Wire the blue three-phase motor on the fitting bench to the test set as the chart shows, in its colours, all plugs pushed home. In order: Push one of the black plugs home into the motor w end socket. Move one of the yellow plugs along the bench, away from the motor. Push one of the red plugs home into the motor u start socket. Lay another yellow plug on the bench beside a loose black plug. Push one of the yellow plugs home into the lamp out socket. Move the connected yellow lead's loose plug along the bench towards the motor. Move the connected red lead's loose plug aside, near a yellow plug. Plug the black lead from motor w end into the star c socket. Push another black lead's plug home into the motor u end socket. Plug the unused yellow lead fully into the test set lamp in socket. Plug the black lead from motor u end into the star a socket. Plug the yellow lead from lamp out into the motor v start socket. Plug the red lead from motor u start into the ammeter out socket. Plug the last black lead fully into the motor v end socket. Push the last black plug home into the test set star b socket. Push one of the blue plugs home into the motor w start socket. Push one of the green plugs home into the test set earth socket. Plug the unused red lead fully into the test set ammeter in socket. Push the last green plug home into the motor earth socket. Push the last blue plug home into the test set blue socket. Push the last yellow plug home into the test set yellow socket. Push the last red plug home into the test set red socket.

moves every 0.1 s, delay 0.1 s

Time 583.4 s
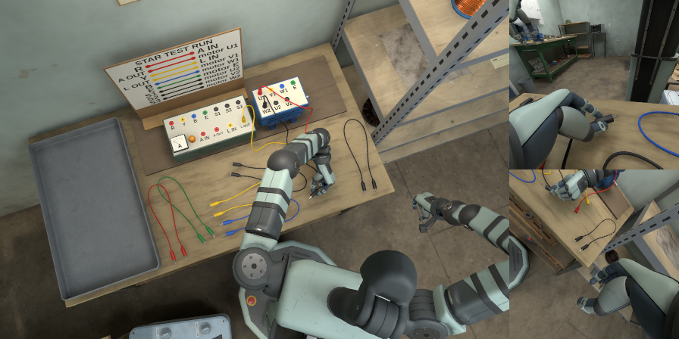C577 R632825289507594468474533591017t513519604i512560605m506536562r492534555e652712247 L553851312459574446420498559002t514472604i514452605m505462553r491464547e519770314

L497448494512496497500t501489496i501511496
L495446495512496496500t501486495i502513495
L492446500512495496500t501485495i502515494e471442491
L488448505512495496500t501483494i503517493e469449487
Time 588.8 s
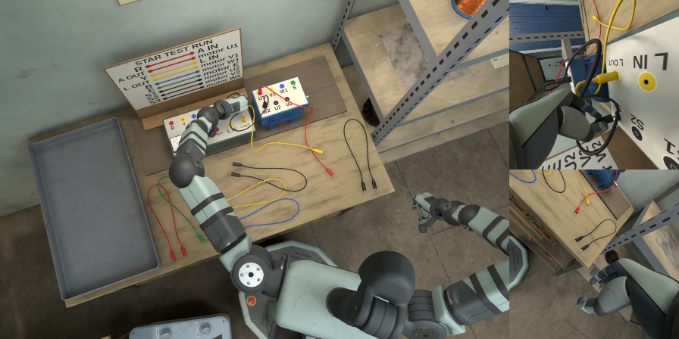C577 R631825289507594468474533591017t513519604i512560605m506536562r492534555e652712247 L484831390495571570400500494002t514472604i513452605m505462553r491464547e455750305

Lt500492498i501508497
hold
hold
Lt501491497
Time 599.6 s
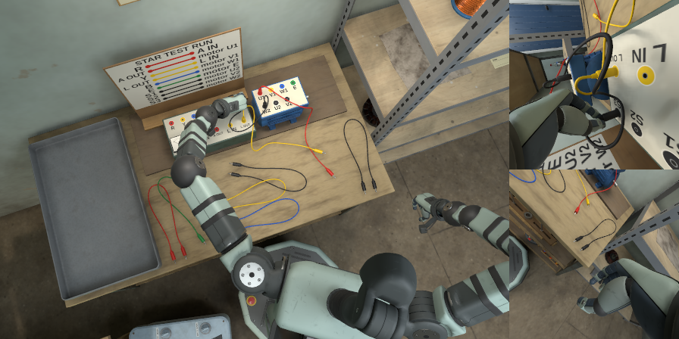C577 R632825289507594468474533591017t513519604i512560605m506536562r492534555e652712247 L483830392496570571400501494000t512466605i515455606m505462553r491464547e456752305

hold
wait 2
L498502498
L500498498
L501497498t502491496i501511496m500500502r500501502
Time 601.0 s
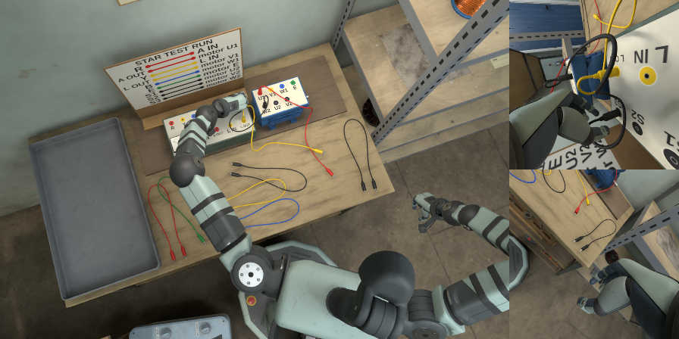C577 R631825289507594468474533591017t513519604i512560605m506536562r492534555e652712246 L483830391496571570400500494012t513478604i512443605m506463562r491466555e456750305

L501497490
L501495485e491493493
L501493482
L501485480
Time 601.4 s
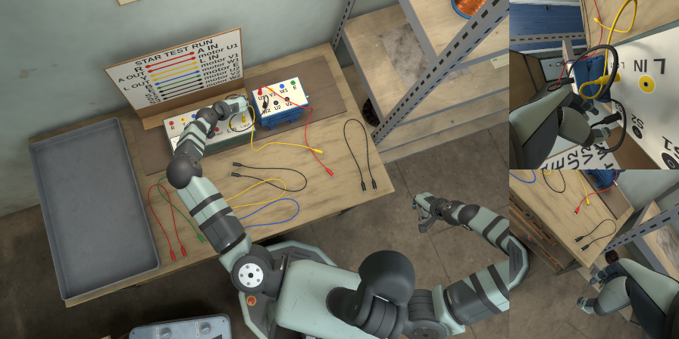C577 R631825289507594468474533591017t513519604i512560605m506536562r492534555e652712246 L483829388496571570400500494017t512481604i513440605m506463562r491466555e453747303

L501479481
L501485487
L501495495
hold
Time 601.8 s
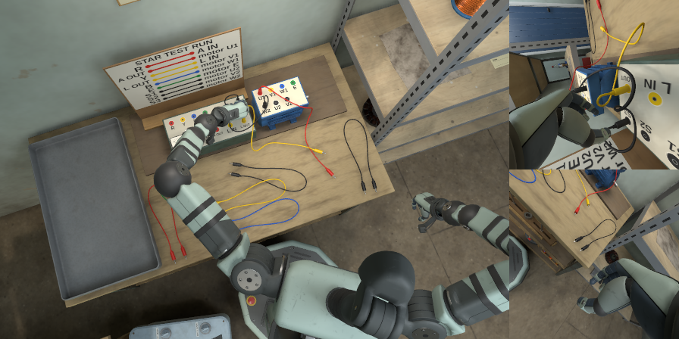C577 R631825289507594468474533591017t513519604i512560605m506536562r492534555e652712247 L484822381496571570400500494018t512482604i513440605m506463562r491466555e449740297

hold
hold
hold
L500498498
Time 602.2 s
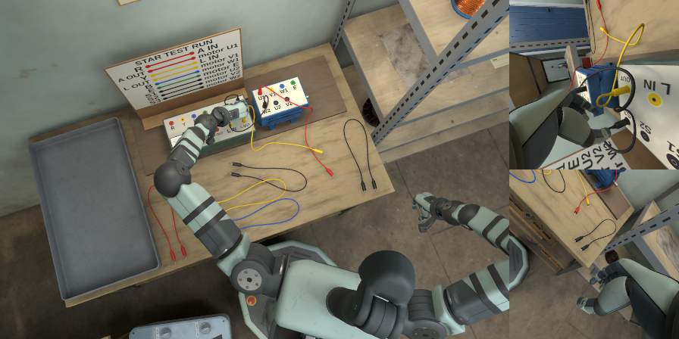C577 R631825289507594468474533591017t513519604i512560605m506536562r492534555e652712247 L484823381496571570400500494018t512482604i513440605m506463562r491466555e449740297

hold
L500498499
hold
L500499499
hold
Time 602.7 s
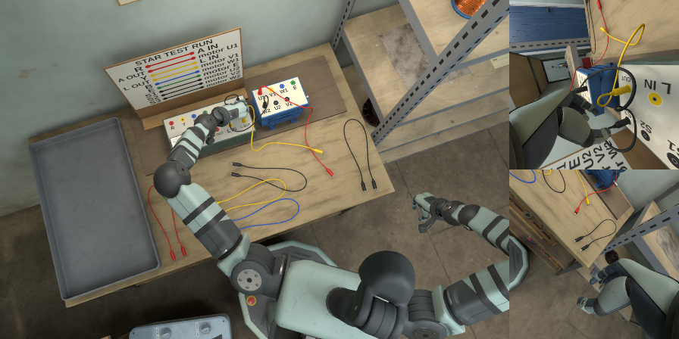C577 R631825289507594468474533591017t513519604i512560605m506536562r492534555e652712247 L483822381496571570400500494018t512482604i513440605m506463562r491466555e449740297

L500493497
L501483494
L502479491498502503500
L502482487494507507500
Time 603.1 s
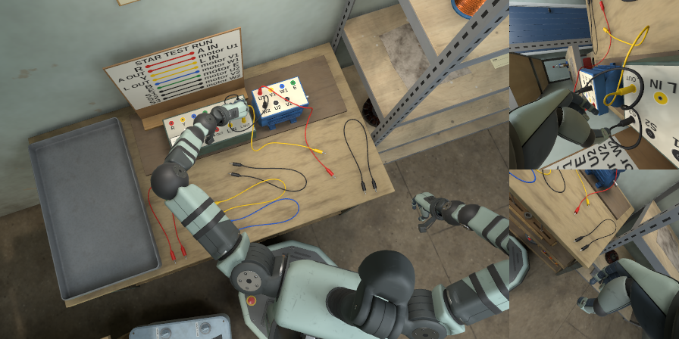C577 R631825289507594468474533591017t513519604i512560605m506536562r492534555e652712247 L484818380496572570400500494018t512482604i513440605m506463562r491466555e448737296

L502488484492510510500
L503494483491511511500
L503499483490511511500
L503502483490511510500
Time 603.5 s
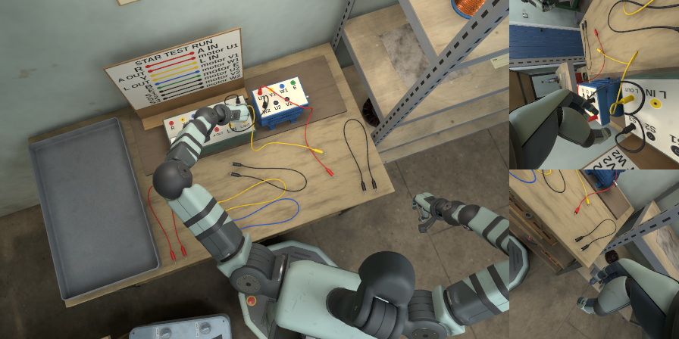C577 R631825289507594468474533591017t513519604i512560605m506536562r492534555e652712247 L484814373495579561402485510018t513482604i513440605m506463562r491466555e451728295

L502503483490511510500
L502504483490511511500
L503506483491511511500
L504508484491512511500
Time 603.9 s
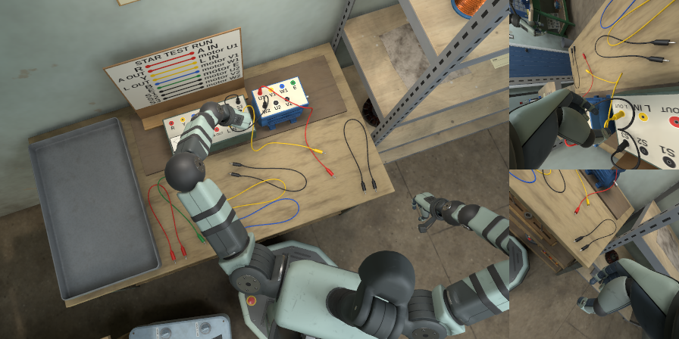C577 R631825289507594468474533591017t513519604i512560605m506536562r492534555e652712247 L485816365491586550408473529018t513482604i513440605m506463562r491466555e460721298

L503508484490512511500
L503509485490511511500
L503510485491511510500
L503510485491511510500
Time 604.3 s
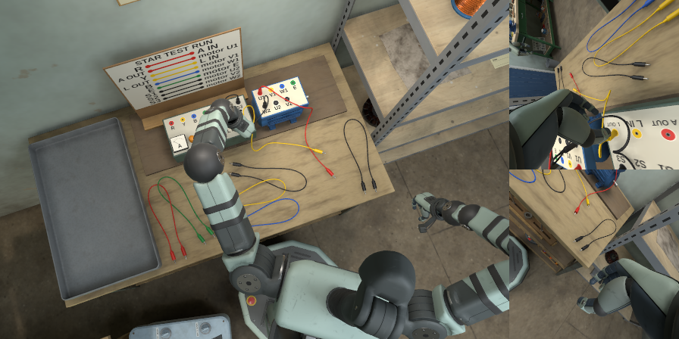C577 R631825289507594468474533591017t513519604i512560605m506536562r492534555e652712247 L486820359484591539421465549018t513482604i513440605m506463562r491466555e470719302

L503510486490511511500
L503511486490511511500
L502512486491511511500
L502512486491511510500
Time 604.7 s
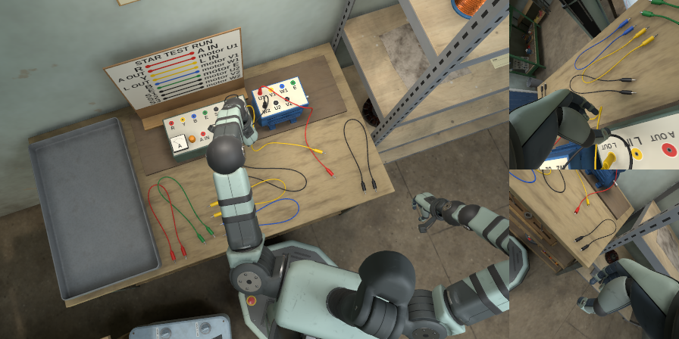C577 R631825289507594468474533591017t513519604i512560605m506536562r492534555e652712247 L487825353475592529437462567018t513482604i513440605m506463562r491466555e483720307

L503513487490511510500
L503513488491511511500
L502513488491511511500
L502514488491511511500
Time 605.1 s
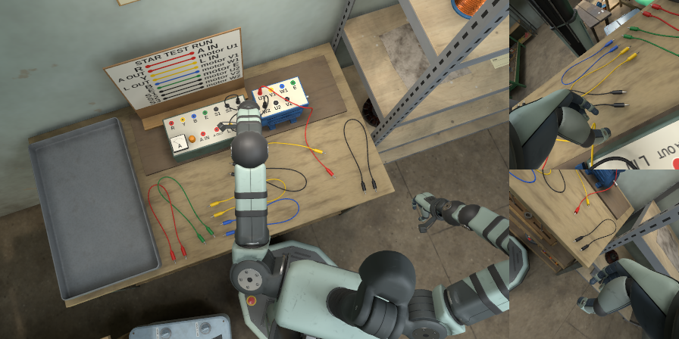C577 R631825289507594468474533591017t513519604i512560605m506536562r492534555e652712247 L488831347465591522456463582018t513482604i513440605m506463562r491466555e496725311

L503515488491512510500
L502515489491511510500
L501515490490511511500
L501516490490511511500
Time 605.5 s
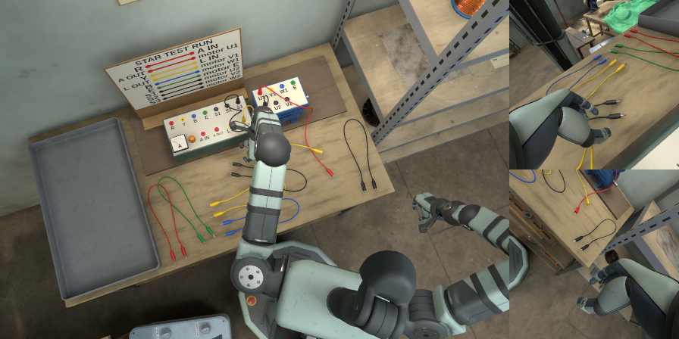C577 R632825289507594468474533591017t513519604i512560605m506536562r492534555e652712247 L488838343453587516476471593018t513482604i513440605m506463562r491466555e509733314

L502516491491511510500
L502517492491511510500
L501517492491511511500
L501518493491512511500
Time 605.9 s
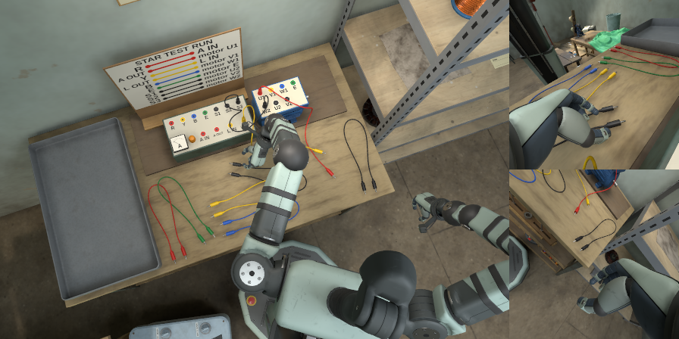C577 R632825289507594468474533591017t513519604i512560605m506536562r492534555e652712247 L489845339442581512496483598018t513482604i513440605m506463562r491466555e522746314

L501517494491511510500
L500516495492510509500
L500514497494508507500
L500512498496505505500
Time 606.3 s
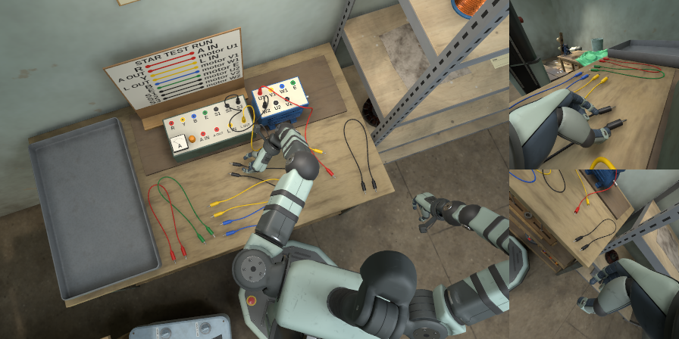C577 R632825289507594468474533591017t513519604i512560605m506536562r492534555e652712247 L489852337433573512514497599018t512482604i513440605m506463562r491466555e531761310

L499508498498503503500
hold
hold
hold
hold
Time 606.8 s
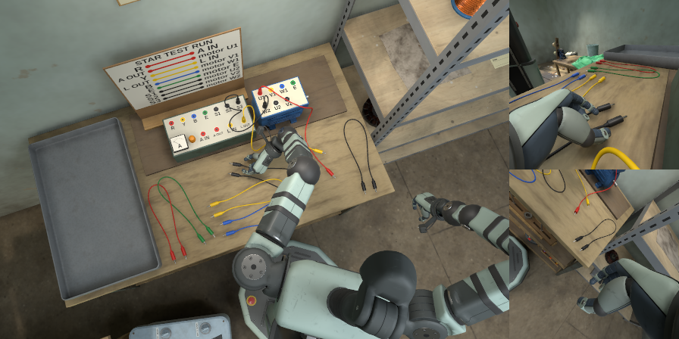C577 R632825289507594468474533591017t513519604i512560605m506536562r492534555e652712247 L489855337430571513518500598018t513482604i513440605m506463562r491466555e532768309

hold
hold
hold
L498501500
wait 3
L493500499t500497500i500502500
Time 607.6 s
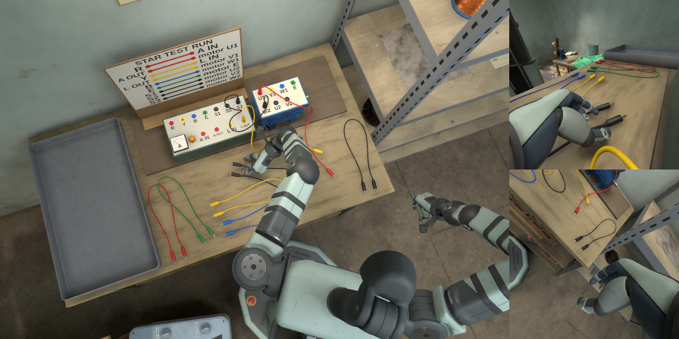C577 R632825289507594468474533591017t513519604i512560605m506536562r492534555e652712247 L489855338430571513518500598018t513482604i513440605m506463562r491466555e532768309

L488502500500499500500
L486505501t501492499i501506499m500500499r500500499
L488508501500499500500t500499500i500501500m500500501r500500501
L492509500t500498500i500502500m499500500
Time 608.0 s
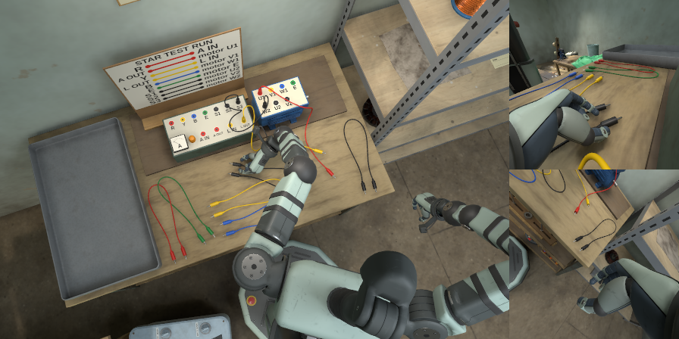C577 R632825289507594468474533591017t513519604i512560605m506536562r492534555e652712247 L485856338430570512517500599013t513478604i513442605m506463562r491466555e530770310

L496508499t500494499i500506499m500500499r500500499
L498504499t500501500i500499500m499500500r501500500
Lt499503501m500500501
Lt498505501i499496501m500500501r500500501
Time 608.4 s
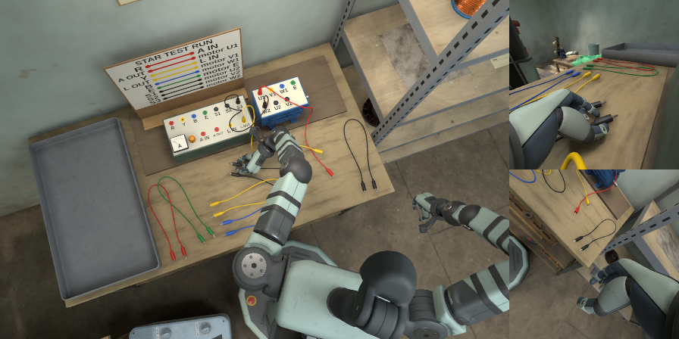C577 R632825289507594468474533591017t513519604i512560605m506536562r492534555e652712247 L483859338430570511516500599007t514475604i513446604m505463561r492466555e527773310

hold
Lt498502501
Lt498497501i499501501
L499502499500500499500t498496500i499502501
Lt498495500i500503501
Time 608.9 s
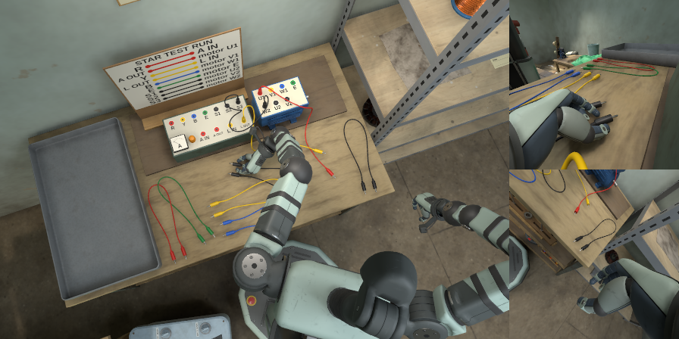C577 R632825289507594468474533591017t513519604i512560605m506536562r492534555e652712247 L483859338430570511516500599010t514476605i513445605m505463562r492466556e527773310

Lt498493500i500505500
Li501507500
L498503500t499494499i501508499
Lt498497499i500506499
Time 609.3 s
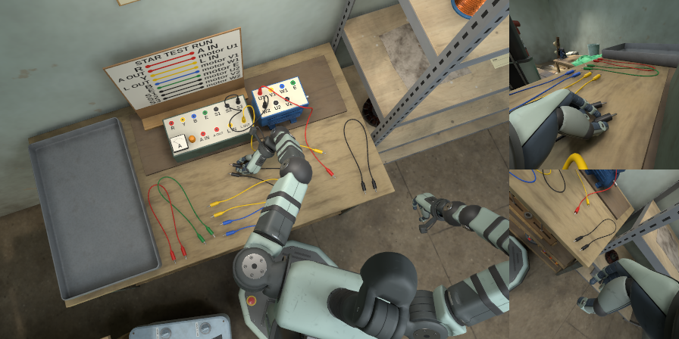C577 R632825289507594468474533591017t513519604i512560605m506536562r492534555e652712247 L483859338430570511516500599003t514471605i513447606m505463562r492466556e527773310

Lt499490496i501510496m500500499r500500499
Lt500483493i502517493m500500497r500500497
Lt501477490i503522490
Lt501478491i503521491m500500497
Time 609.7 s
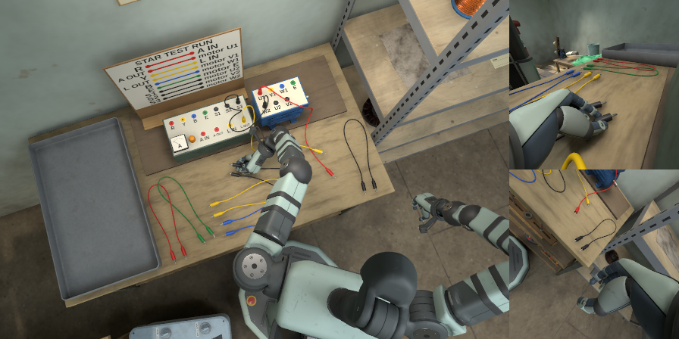C577 R632825289507594468474533591017t513519604i512560605m506536562r492534555e652712247 L483859338430570511516500599001t514470605i513450606m505463561r492466554e527773310

Lt501479492i503521491m500500497r500500498
Lt500480492r500500498
hold
Lm500500497r500500498
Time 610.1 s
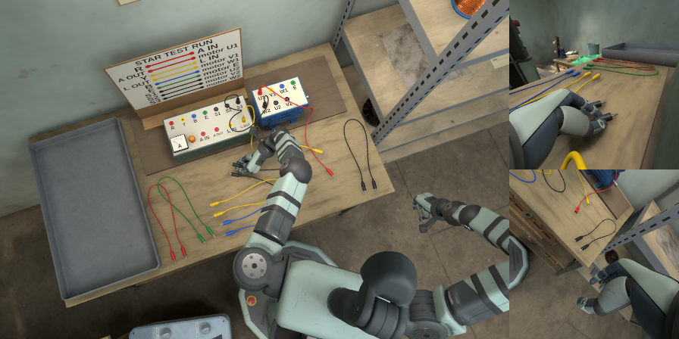C577 R632825289507594468474533591017t513519604i512560605m506536562r492534555e652712247 L483859338430570511516500599000t515468604i515449606m505463557r492466552e527773310

hold
L499501499
L499493499501499499500t502480492m500500498r500499498
L499482499502497498500
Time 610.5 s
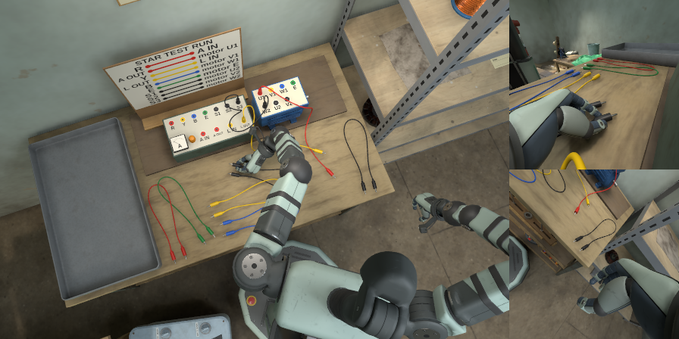C577 R632825289507594468474533591017t513519604i512560605m506536562r492534555e652712247 L483859338430570511516500599000t514468604i514449606m505463555r492466550e527773310

L498472500506493496500t502486495i502516494m500499498r500499498
L499467499510490494500t501491497i501511496
L499465499511488493500r500499499
L499466500511487492500t501490497
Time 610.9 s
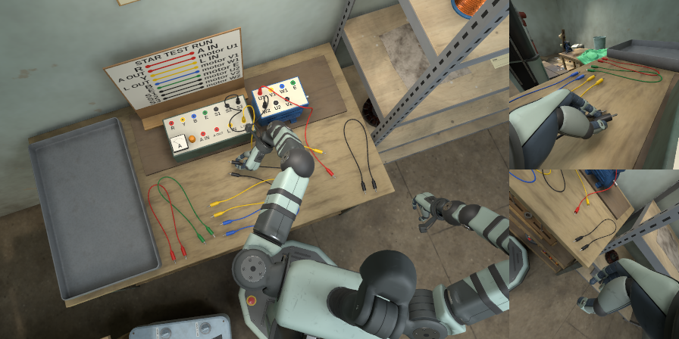C577 R632825289507594468474533591017t513519604i512560605m506536562r492534555e652712247 L483849338433573511506490599001t514469605i514449606m505462553r492465548e527758312

L499466501511487492500r500499499e486457500
L500466501511488493500e486458496
L500466502511488493500t502487496e482458494
L501466502511487492500t502488496i502510497
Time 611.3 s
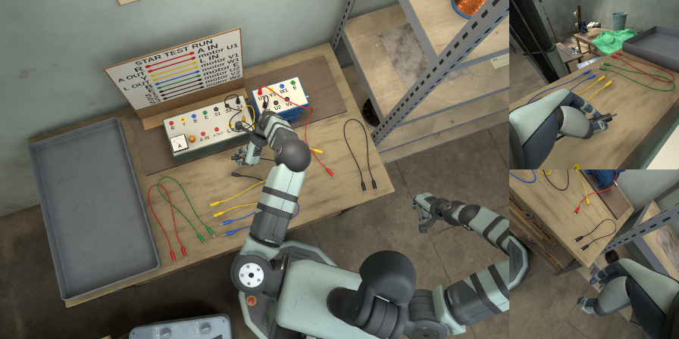C577 R631825289507594468474533591017t513519604i512560605m506536562r492534555e652712246 L483834339439579512486474595002t513470605i513450606m505462552r491464547e521737312

L502467503511487492500
L502467505511488493500i501510497
L503467506511488493500t501490497
L504468507511488493500
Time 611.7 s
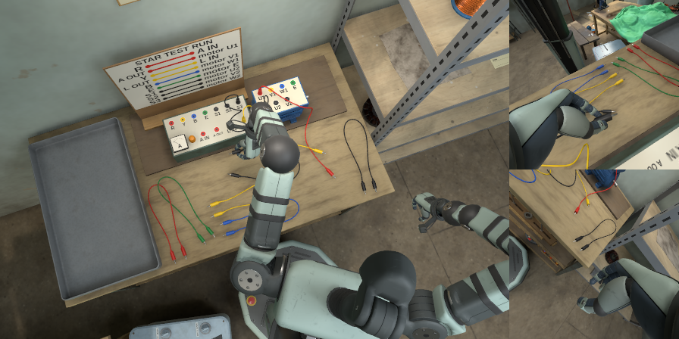C577 R631825289507594468474533591017t513519604i512560605m506536562r492534555e652712247 L485820341446583515464461585001t514469605i514449606m505462552r491464546e512720307

L506469509511487493500
L507470510511487492500
L508471511511488492500
L509472513512488493500
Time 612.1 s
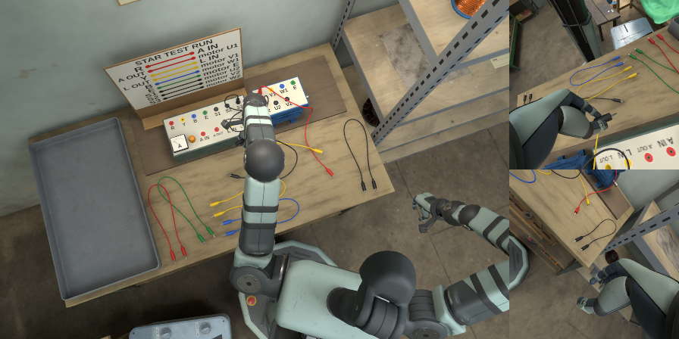C577 R632825289507594468474533591017t513519604i512560605m506536562r492534555e652712247 L488806345452585520445453569001t514469605i513449606m505462552r491464546e503708300

L511473514512488493500
L511474515511488492500
L512475517511488492500
L513478518511488493500
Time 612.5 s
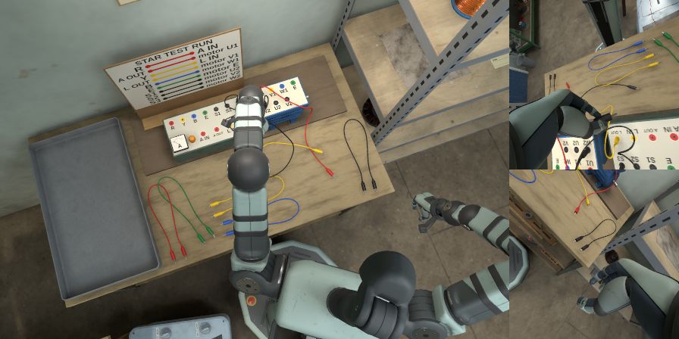C577 R631825289507594468474533591017t513519604i512560605m506536562r492534555e652712247 L493795352458587527428450548001t514469605i513449606m505462552r491464546e495701294

L515479519512487493500
L516481520512487493500
L516484521512488492500
L517486522512488492500
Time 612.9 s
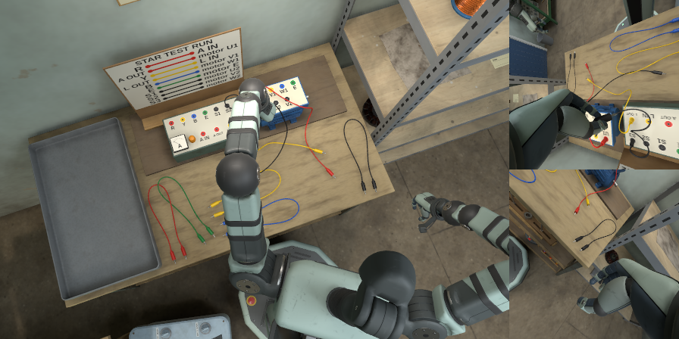C577 R631825289507594468474533591017t513519604i512560605m506536562r492534555e652712247 L499786361461586534416452524001t514469605i513449606m505462552r491464546e490698291

L518490523511488492500
L518495523511488493500
L518500524512488493500
L518506522512488492500e501510512
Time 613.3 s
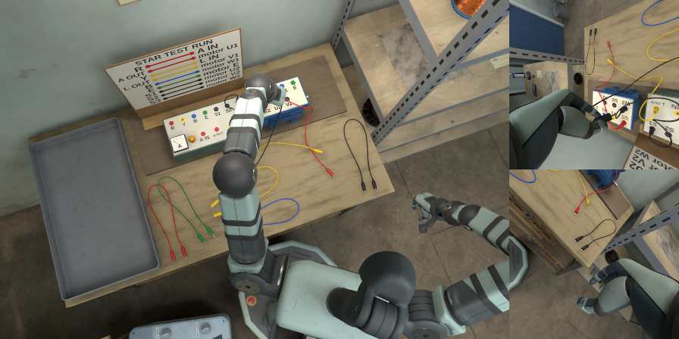C577 R631825289507594468474533591017t513519604i512560605m506536562r492534555e652712247 L507781372463583541409460500001t514469605i513449606m505462552r491464546e489699292

L516515519512488492500t501489496i502512496e500513514
L513522516512488493500t501486495i502514495
L509526511512488493500t502485494i503516494
L506529507511488492500t502483493i503518493
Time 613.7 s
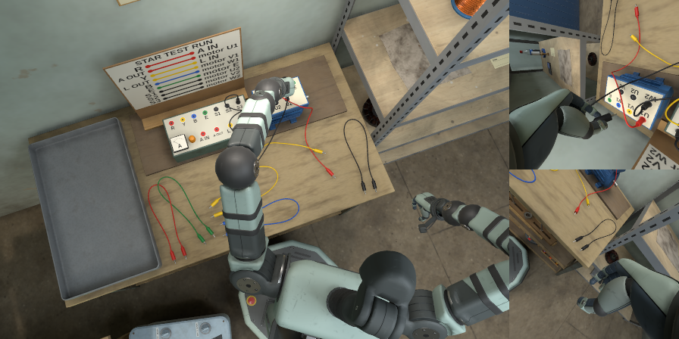C577 R631825289507594468474533591017t513519604i512560605m506536562r492534555e652712247 L514788381464579549407472476001t514469605i513449606m505462552r491464546e490704296

L504532503511488492500t502481493i503520492
L502532501512488493500t501487496i502514495
L501529500511489493500t501490497i499512496
L500526499510490494500t506491497
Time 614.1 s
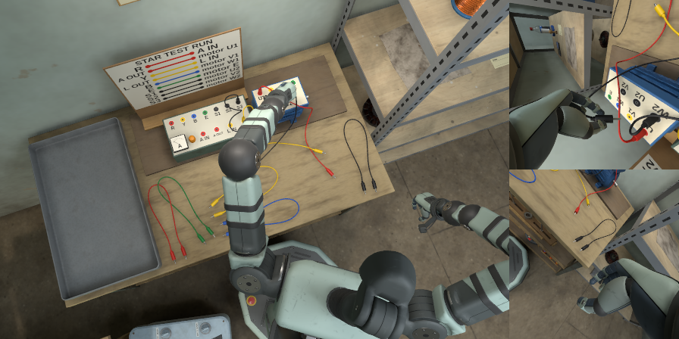C577 R631825289507594468474533591017t513519604i512560605m506536562r492534555e652712247 L517801384463575555411488456000t511468604i522451606m505462552r491464546e491711303

L500521499507493496500t508490497i499510496
L500515498505496497500t503489496i501511496
L499507499
L499502499
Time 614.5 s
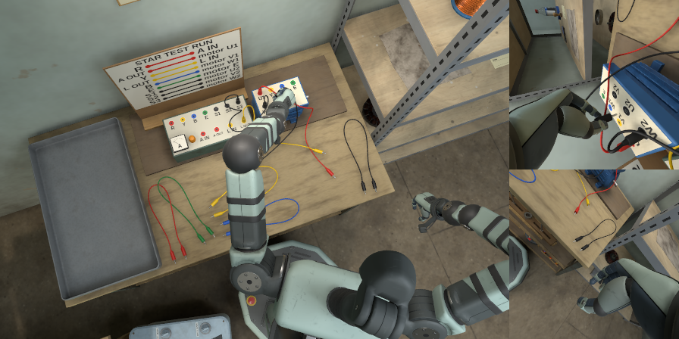C577 R631825289507594468474533591017t513519604i512560605m506536562r492534555e652712247 L517811384461571559416499445002t514470605i513450606m505462552r492464546e492717307

hold
hold
hold
L500502498
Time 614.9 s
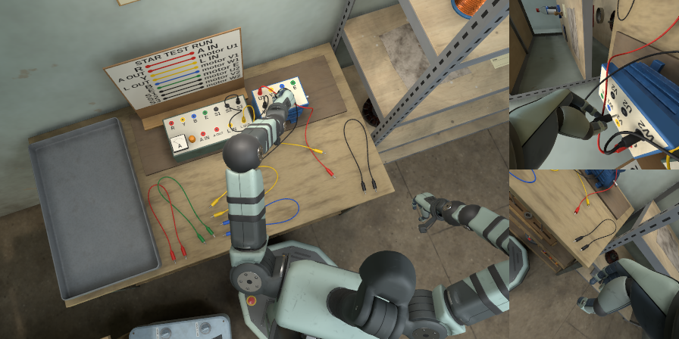C577 R631825289507594468474533591017t513519604i512560605m506536562r492534555e652712247 L517811384461571559416500445002t513470605i513450606m505462552r492464546e492718308

L499505496
L499506496
L499506498500499500500
L500505499
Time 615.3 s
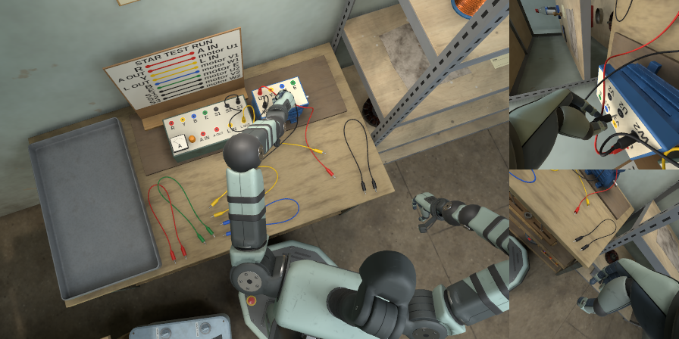C577 R631825289507594468474533591017t513519604i512560605m506536562r492534555e652712247 L517813383461571559416500445002t513470605i513450606m505462552r492464546e492719308

L500503499
L499502499
L499502499
Le497504502
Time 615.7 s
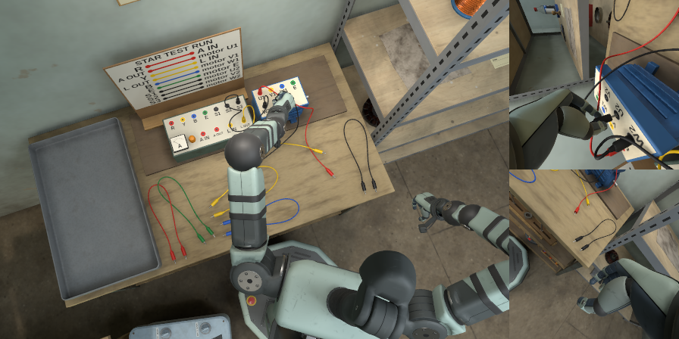C577 R632825289507594468474533591017t513519604i512560605m506536562r492534555e652712247 L517815383461571559417500445002t513470605i513450606m505462552r492464546e493720309

hold
hold
hold
Lt501488496i502512496
